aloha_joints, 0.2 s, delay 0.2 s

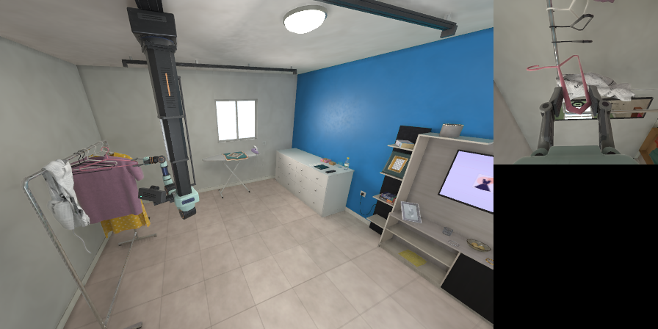R joints 82 97 74 68 -87 -98, 289 -481 1437, 97 -24 -1, -1 0 -100, 44. Torso joints 20. Base. Camera 266 1283 1938, -54 -76 -36, -81 58 -2
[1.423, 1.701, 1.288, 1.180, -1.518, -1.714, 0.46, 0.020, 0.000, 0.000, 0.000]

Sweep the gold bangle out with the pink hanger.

[1.421, 1.700, 1.288, 1.178, -1.511, -1.715, 0.37, 0.020, -0.105, 0.028, 0.001]
